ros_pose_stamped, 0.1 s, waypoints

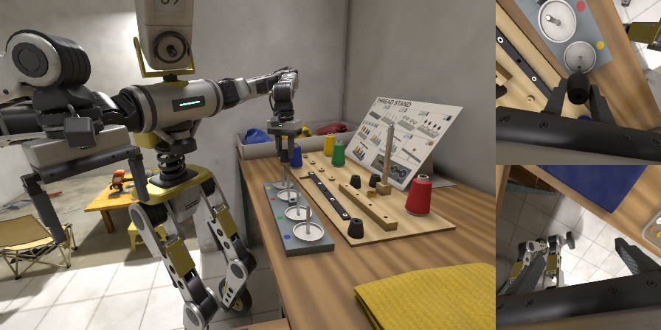R 310 -347 1037, 0 0 -100, 0 -100 0, 110. L 287 237 941, 0 0 -100, -100 5 0, 34. Base. Camera 681 -445 1208, -60 72 -35, 79 61 -9
right_pose: {position: {x: 0.3102, y: -0.3474, z: 1.0373}, orientation: {x: 1.000, y: 0.000, z: 0.000, w: 0.000}}
right_gripper: {position: 0.1100}
left_pose: {position: {x: 0.2875, y: 0.2367, z: 0.9409}, orientation: {x: 0.691, y: -0.723, z: -0.002, w: 0.001}}
left_gripper: {position: 0.0344}
base: {forward: 0.0000, left: 0.0000, turn_left: 0.000}

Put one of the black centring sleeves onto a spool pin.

right_pose: {position: {x: 0.3108, y: -0.3472, z: 1.0366}, orientation: {x: 1.000, y: 0.000, z: 0.000, w: 0.000}}
left_pose: {position: {x: 0.2896, y: 0.2184, z: 0.9389}, orientation: {x: 0.691, y: -0.723, z: -0.002, w: 0.002}}
left_gripper: {position: 0.0252}
base: {forward: -0.0005, left: 0.0001, turn_left: 0.000}
